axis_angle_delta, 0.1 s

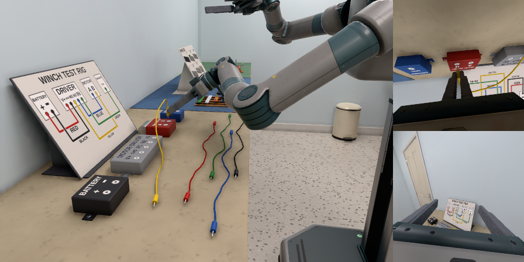R 592 -118 1266, 74 66 -7, 63 -73 -25, 128. L 740 32 884, 79 10 -61, -13 99 -1, 10. Camera 410 1128 1187, 20 -93 -32, -98 -21 0

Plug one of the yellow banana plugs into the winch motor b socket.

right position: 0.0 0.0 0.0; rotation: -0.71 -0.69 -0.11 0.1
left position: -0.2 -0.1 -0.1; rotation: 0.56 0.83 0.00 0.8; gripper: 0.0
